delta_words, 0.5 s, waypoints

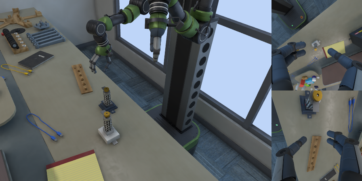R -193 666 1001, -23 93 -29, -72 -36 -60, 54, tips 0 -36 146, 12 35 146, -12 35 147. L 75 390 683, 0 100 0, -6 0 -100, 55, tips 0 37 134, 12 -35 135, -12 -36 135. Base. Camera 848, 1 63 78, 100 -1 0

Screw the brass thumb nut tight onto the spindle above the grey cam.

R left 21 up 1 away 52 tipaway 17 ccw 47 tipleft 7 close 1t500500500i500501500m500500500 L near 1 cw 1 open 1t500500500i500500500m500500500 B500500500
